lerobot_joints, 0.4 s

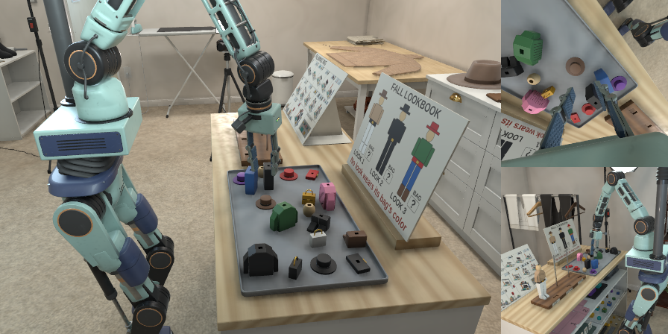R joints 15 33 -6 118 28 30 78, 456 -101 113, 9 16 -98, -85 53 1, 47. Torso joints 418. Base. Camera 319 -1039 586, 9 89 -45, 99 -11 -2
{"j1.pos": 15.4, "j2.pos": 33.2, "j3.pos": -5.6, "j4.pos": 117.6, "j5.pos": 27.8, "j6.pos": 30.5, "j7.pos": 77.7, "grip.pos": 34, "t1.pos": 418.2, "forward.pos": 0.0, "left.pos": 0.0, "turn_left.pos": 0.0}

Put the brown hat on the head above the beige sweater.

{"j1.pos": 22.5, "j2.pos": 39.8, "j3.pos": -2.7, "j4.pos": 117.4, "j5.pos": 35.0, "j6.pos": 23.4, "j7.pos": 74.1, "grip.pos": 34, "t1.pos": 418.3, "forward.pos": 0.0, "left.pos": 0.0, "turn_left.pos": 0.0}
